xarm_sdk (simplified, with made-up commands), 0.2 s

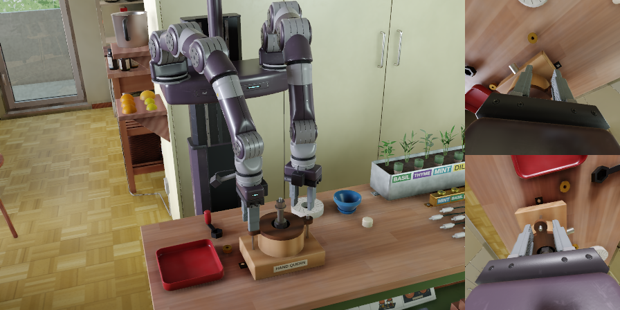R 552 -69 138, 0 0 -100, -100 -2 0, 40. L 495 106 130, 0 1 -100, 72 69 0, 40. Base. Camera 1555 -348 807, -89 21 -41, 25 97 -5
right.set_servo_cartesian([552.1, -68.6, 138.4, 179.7, -0.2, -89.0])
right.set_gripper_position(366)
left.set_servo_cartesian([495.2, 106.4, 129.7, 179.9, -0.4, 133.7])
left.set_gripper_position(366)
base.move(0.0, 0.0, 0.0)

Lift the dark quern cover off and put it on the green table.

right.set_servo_cartesian([555.7, -66.2, 136.0, 180.1, 0.0, -89.0])
left.set_servo_cartesian([524.3, 101.6, 142.6, 180.3, 0.0, 113.7])
base.move(-0.1, -0.1, 0.0)
